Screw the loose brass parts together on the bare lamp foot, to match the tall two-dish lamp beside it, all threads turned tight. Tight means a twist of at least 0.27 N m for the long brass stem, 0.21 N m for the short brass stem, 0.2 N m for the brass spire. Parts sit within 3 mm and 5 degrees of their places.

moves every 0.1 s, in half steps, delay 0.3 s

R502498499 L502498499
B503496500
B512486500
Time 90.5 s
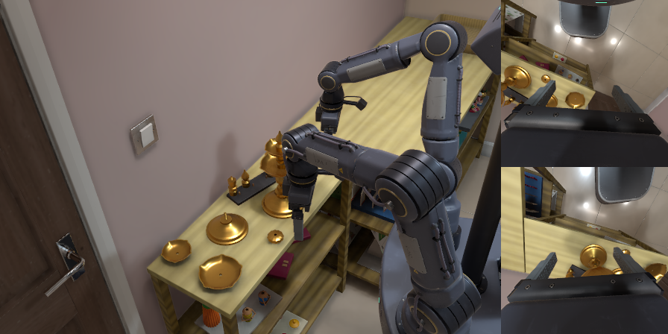C538 R545736567500600500475500403110e608641536 L516720470500600500475500403110e556639406

L500500500 B522474500
B530465499
B531463499
B528467499
B518478500
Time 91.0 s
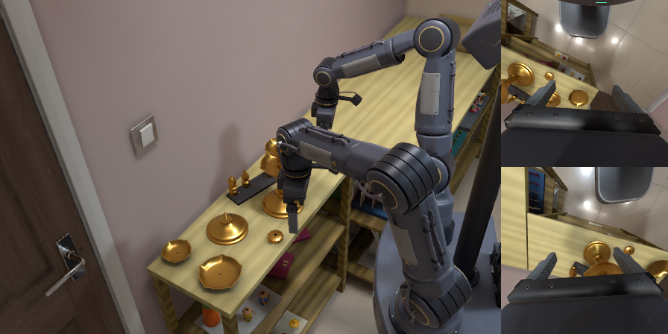C538 R541735576500600500475500403110e604641543 L512720478500600500475500403110e553639412

B508491500
hold
hold
hold
hold
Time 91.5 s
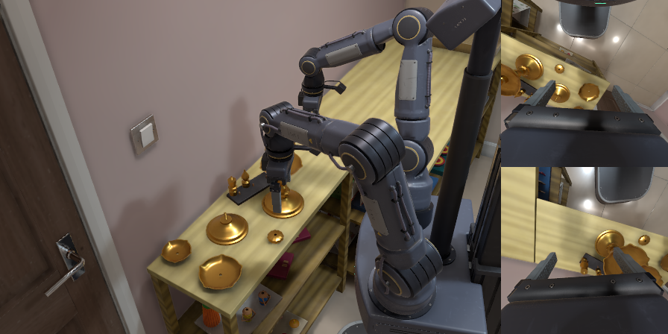C538 R535736591500600500475500403110e597641559 L505720493500600500475500403110e545639429

L501500502
R502498496
hold
hold
hold
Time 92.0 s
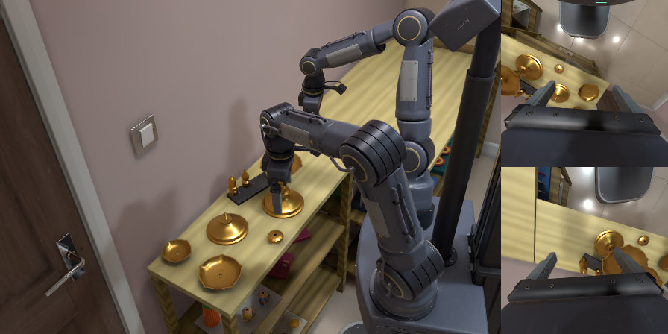C538 R535736590500600500475500403110e597641559 L505720493500600500475500403110e545639429

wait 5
L502498496
L504498495
hold
hold
hold
R503504486500500500460
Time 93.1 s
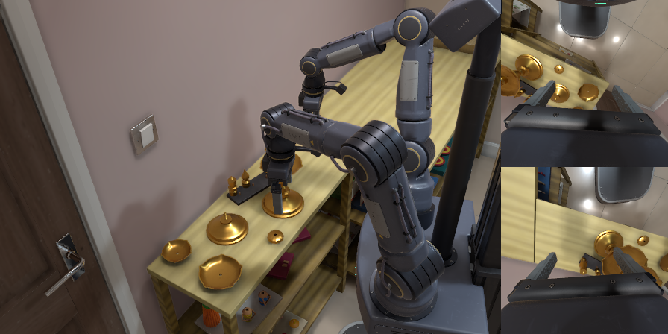C538 R535736590500600500475500403110e597641559 L506720492500600500475500403110e545639428

R502512470
R501524444
R500532421500498500500
R498536403
R497538397
R493540392500498500500
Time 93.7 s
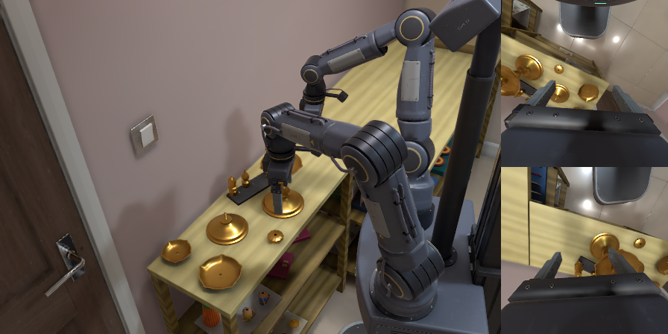C538 R535741579500600500476500403076e597640558 L506720492500600500475500403110e545639428

R490540394
R484542396
R478546397498498501500
R468550404
R458556411
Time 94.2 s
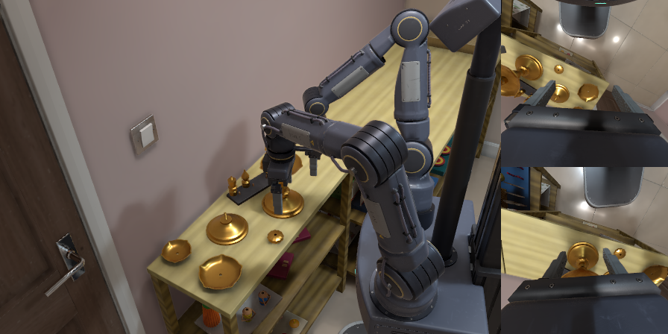C538 R532752552501600500477500403070e589641559 L506720492500600500475500403110e545639428

R444564427
R434568443501498502500
R425570463
R420572476
R424568490498498501500
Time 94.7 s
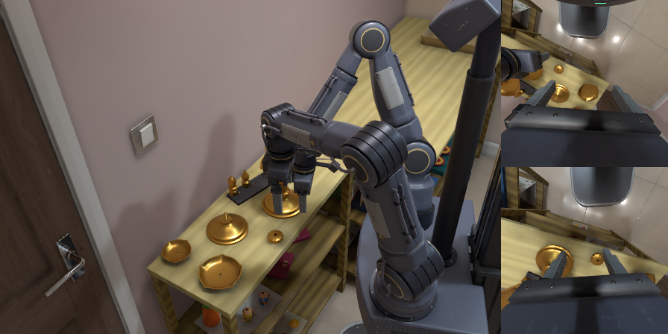C538 R519768531501600500478500402070e561647554 L506720492500600500475500403110e545639428

R433562501
R453548505
R473530503
R489512502
hold
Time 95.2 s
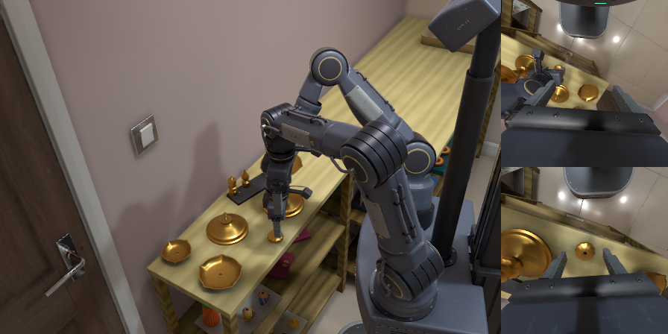C538 R502784528501600500480500402070e541660551 L506720492500600500475500403110e545639428

hold
hold
R502500499
hold
hold
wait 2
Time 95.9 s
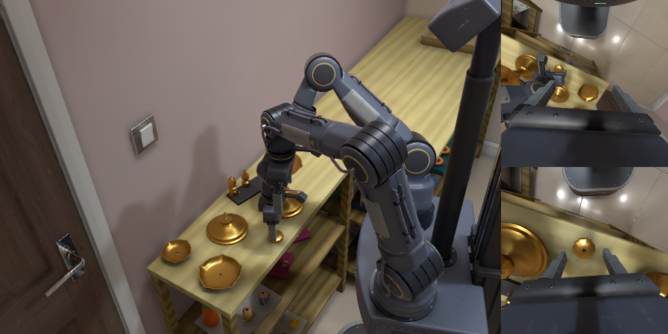C538 R499787528500600500480500402070e537663550 L506720492500600500475500403110e545639428

hold
hold
R502496499
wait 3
R503510501
R501520502
R499530503
R498536501
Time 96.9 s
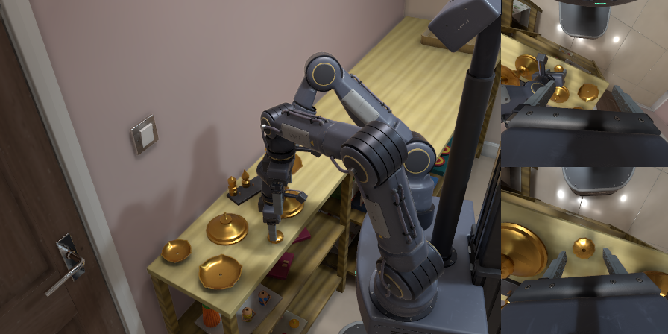C538 R499787528500600500480500402070e537663550 L506720492500600500475500403110e545639428

R502532499
R502520499
R502510499
hold
hold
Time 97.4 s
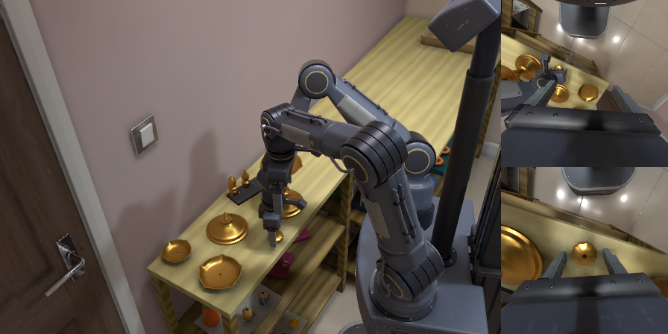C538 R499795528500600500480500402070e532668549 L506720492500600500475500403110e545639428

hold
R503498501500500500475
hold
hold
hold
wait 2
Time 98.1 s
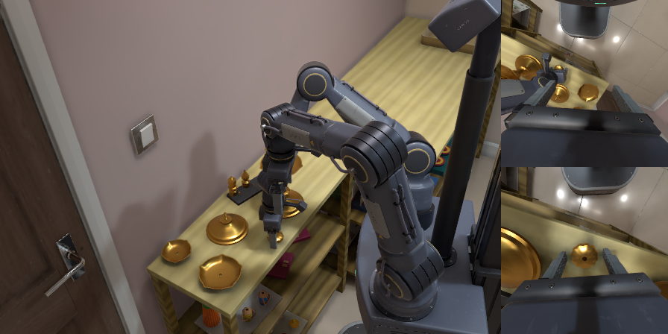C538 R499796528500600500480500402063e531669548 L506720492500600500475500403110e545639428

R500492500
R500482500
R500470500
R497458499
R486446504
R464440512
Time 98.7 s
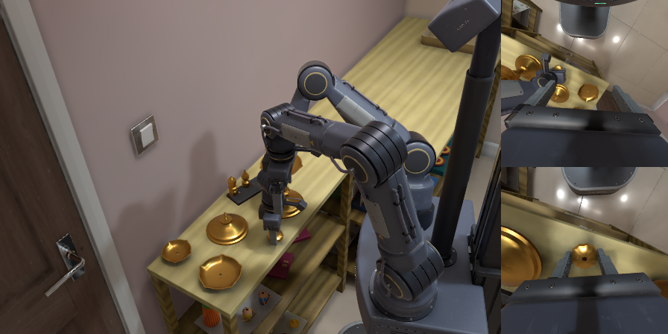C538 R499795529500600500480500402049e532668549 L506720492500600500475500403110e545639428

R441442520
R424448524e498512523
R415454527
R413458529
R417462526
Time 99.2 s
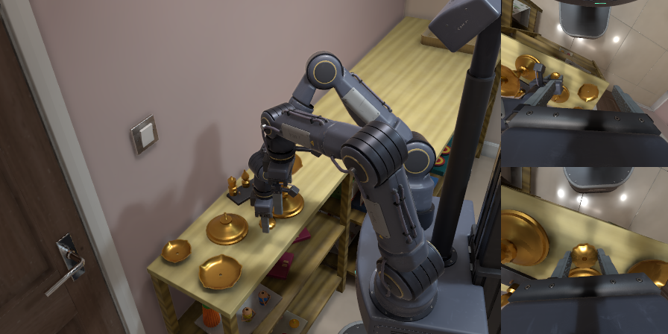C538 R489780532500600500480500402049e538664554 L506720492500600500475500403110e545639428

R421466526
R432480524
R449502517
R469518508
R486524504
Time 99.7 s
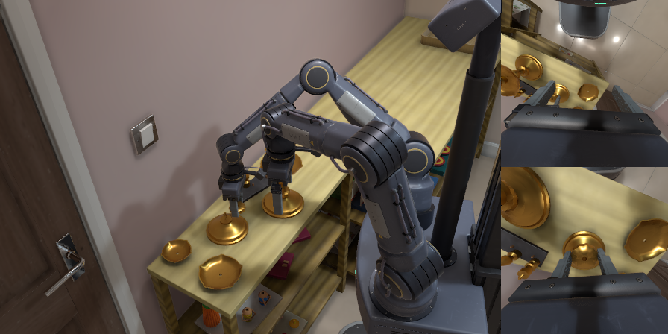C538 R467770539500600500480500402049e531672555 L506720492500600500475500403110e545639428

R496518501
R500508500
hold
hold
hold
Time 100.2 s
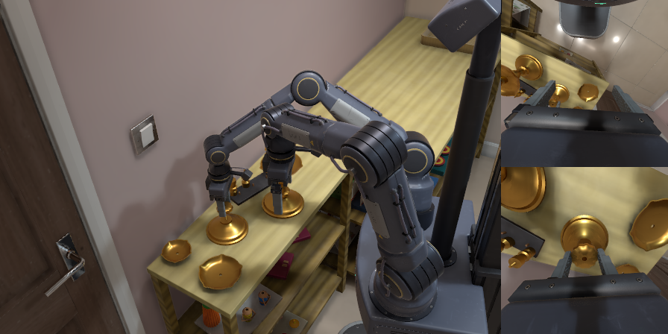C538 R461774541500600500480500402049e528677554 L506720492500600500475500403110e545639428

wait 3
R502504499
R500510500
R500512500
R500512500
R502514499
R503518501
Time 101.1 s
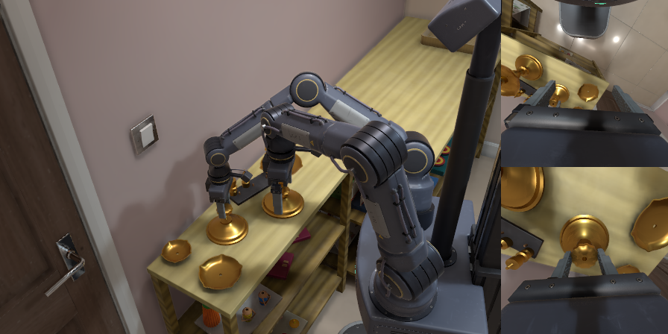C538 R460776541500600500480500402049e527678554 L506720492500600500475500403110e545639428

R503520501
R502522499
R502520499
R502516499
hold
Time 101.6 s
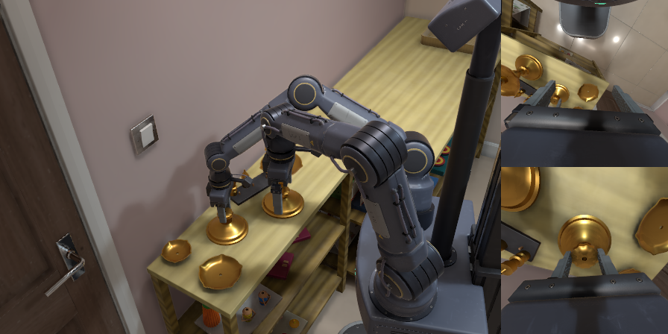C538 R460782541500600500480500402049e525681554 L506720492500600500475500403110e545639428

R502502499
hold
hold
R502500499500500500517
hold
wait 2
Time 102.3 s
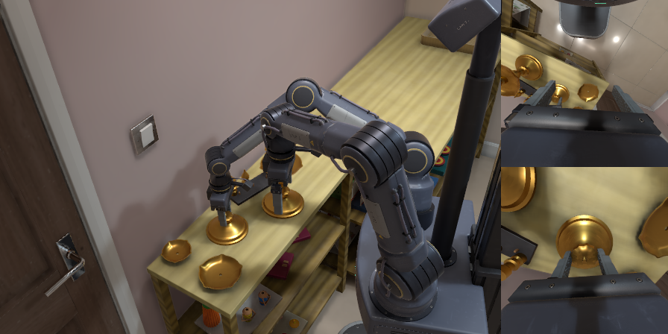C538 R460784541500600500480500402049e525682554 L506720492500600500475500403110e545639428

hold
hold
R503492501
R503480501
R502468499
R502458499500498500500
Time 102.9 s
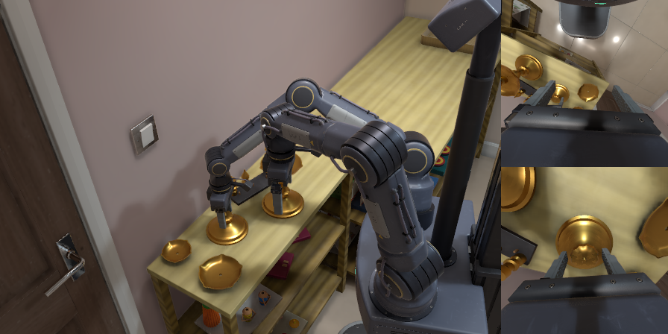C538 R460784541500600500480500402066e525682554 L506720492500600500475500403110e545639428

R507450507500494500500
R517450522500486500500
R528448539500476500500
R537442552500468500500e546466544
R544436562500464500500
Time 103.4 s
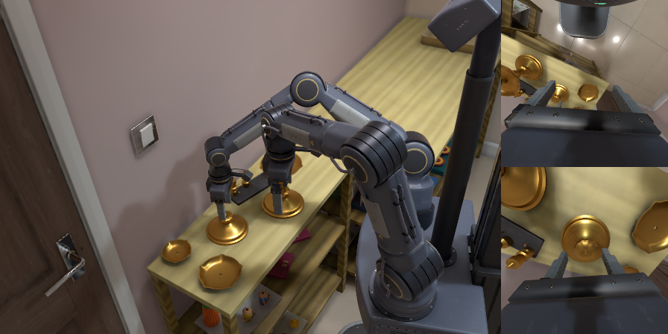C538 R462773543500600500485500401066e529676555 L506720492500600500475500403110e545639428

R544438569500464500500
R540440572500464500500
R538444576500464500500
R530448578500464500500
R523454586500464500500
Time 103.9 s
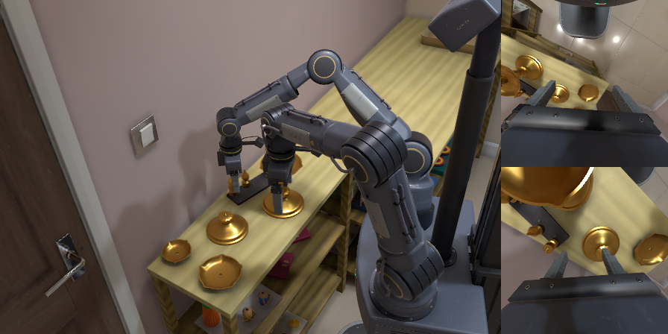C538 R471759558500600500513500401066e540668565 L506720492500600500475500403110e545639428

R514466589500464500500
R510484592502464499500
R521500589502464499500
R539514580500464500500
R557524568501466502500
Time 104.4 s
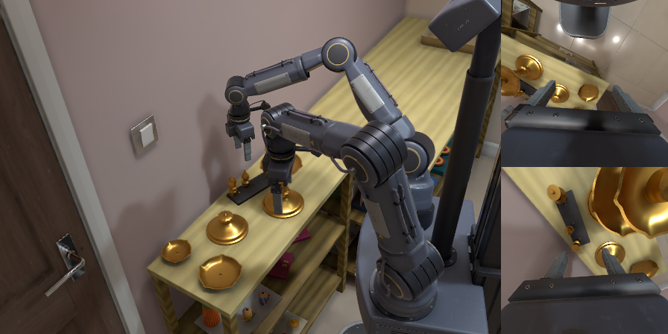C538 R477748583500600500548500412066e552665575 L506720492500600500475500403110e545639428

R570532559501464502500
R571538546500466500500
R561544531500468500500
R544544519502474499500
R523534509502484499500e509514518
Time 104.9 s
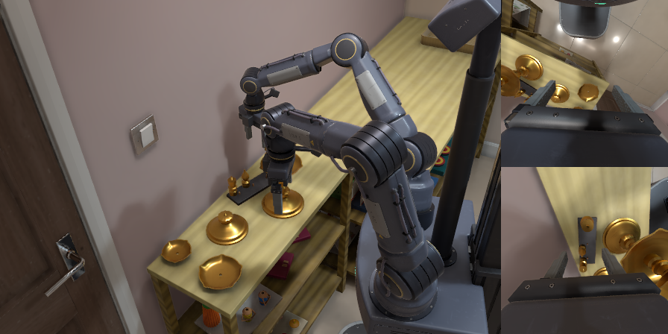C538 R490754601500600500571500430066e560666582 L506720492500600500475500403110e545639428

R510520501500492500500e503512512
R503508498
hold
hold
hold
